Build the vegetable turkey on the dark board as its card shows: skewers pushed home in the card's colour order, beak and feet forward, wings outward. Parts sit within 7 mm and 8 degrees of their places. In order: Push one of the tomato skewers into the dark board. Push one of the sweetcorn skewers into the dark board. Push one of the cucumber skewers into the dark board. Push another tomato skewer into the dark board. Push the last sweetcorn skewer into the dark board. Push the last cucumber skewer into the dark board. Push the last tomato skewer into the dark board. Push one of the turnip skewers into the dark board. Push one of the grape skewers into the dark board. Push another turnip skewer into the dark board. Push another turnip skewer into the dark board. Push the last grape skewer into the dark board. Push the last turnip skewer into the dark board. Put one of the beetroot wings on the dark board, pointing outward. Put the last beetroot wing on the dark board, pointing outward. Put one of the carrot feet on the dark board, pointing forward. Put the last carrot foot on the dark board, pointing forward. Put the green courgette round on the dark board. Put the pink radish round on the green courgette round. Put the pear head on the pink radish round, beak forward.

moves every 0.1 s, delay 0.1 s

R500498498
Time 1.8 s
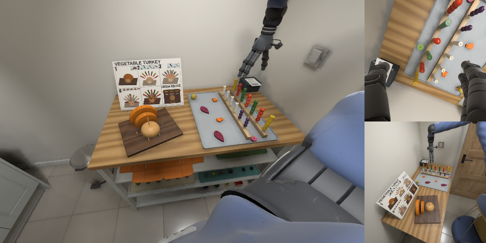C543 R599577440500600500414500449152t500408677i515590678m485590678e636472336

R499496498
R499490498e500495504
R499482498e500486504
R499476498e499481503
R500474498e498481503
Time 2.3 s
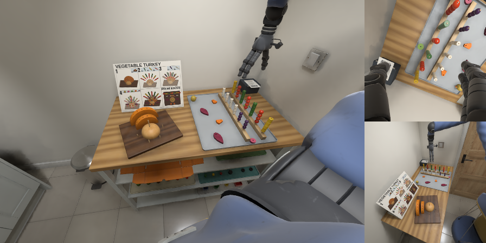C543 R599577439500600500414500449152t500408677i515590678m485590678e636473336

R500475499e498482503
R500478499e499483504
R500479499e500483504
R500479498e500483504
R499479498e500484504
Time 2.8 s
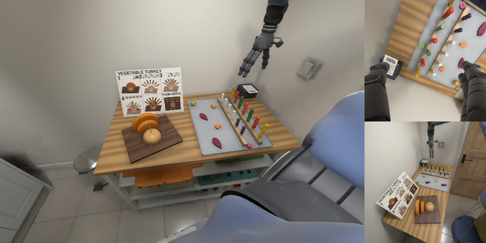C543 R599575440499600500414500449152t500408677i515590678m485590678e635472335

R499480498e500484504
R499484498e501485505
R499491498e501492505
hold
R500498499
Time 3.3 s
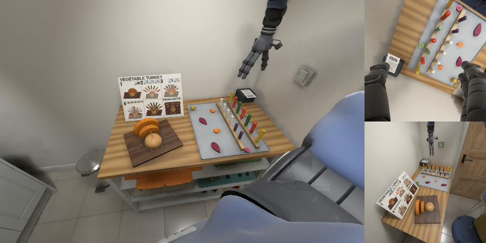C543 R599578440500600500414500449152t500408677i515590678m485590678e636472336

hold
hold
hold
B500504496
B499514486
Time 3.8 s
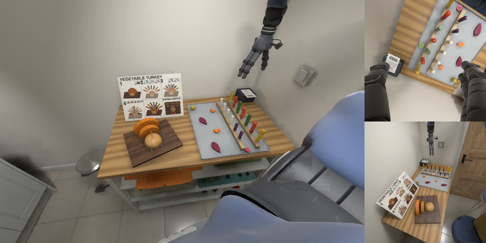C543 R599577440500600500414500449152t500408677i515590678m485590678e635472336

B499525475
B499536464
B499546454
B499554446
B499559440
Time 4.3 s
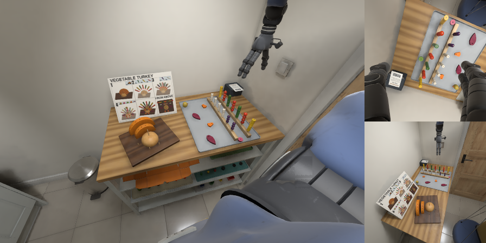C543 R598577439500600500414500449152t500408677i515590678m485590678e635471339

B499562437
B499562437
B499560439
R500499499 B499556444
B499549451
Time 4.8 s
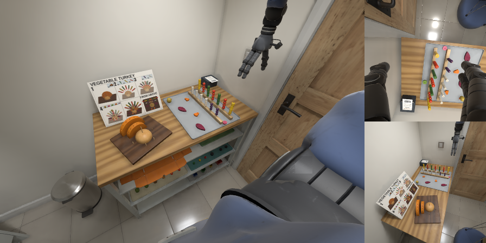C543 R599577440499600500414499449152t500408677i515590678m485590678e635472341

B499540460
B499530470
B499518482
hold
hold
